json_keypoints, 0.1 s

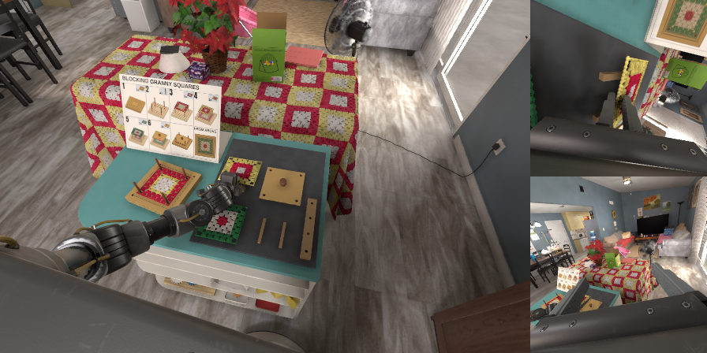R 465 -424 1402, 86 50 -7, 51 -86 6, 110. L 639 280 833, 80 5 -60, 60 4 80, 14. Base. Camera 122 20 1584, 59 17 -79, 27 -96 0
{"right": {"points": [362.1, -484.0, 1410.7, 432.3, -367.7, 1398.3, 498.4, -479.4, 1406.4]}, "left": {"points": [543.6, 274.2, 905.0, 649.5, 281.1, 846.4, 629.1, 279.8, 819.3]}, "base": [0.0, 0.0, 0.000]}

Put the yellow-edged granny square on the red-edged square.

{"right": {"points": [362.4, -484.1, 1410.5, 432.7, -367.8, 1398.1, 498.8, -479.4, 1406.2]}, "left": {"points": [543.6, 274.0, 904.9, 645.3, 280.5, 840.8, 633.2, 279.8, 824.8]}}
